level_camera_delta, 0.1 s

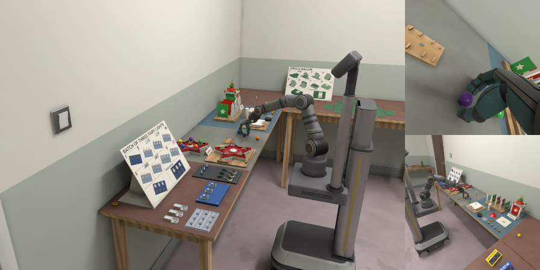R 281 835 2138, 0 100 0, -72 0 70, 37, tips 13 14 105, 21 64 106, 5 64 105. Base. Camera 1640, 0 37 93, 100 1 0

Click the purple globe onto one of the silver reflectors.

R500500500500500500490t500505500i499494500m500495500 B500500500
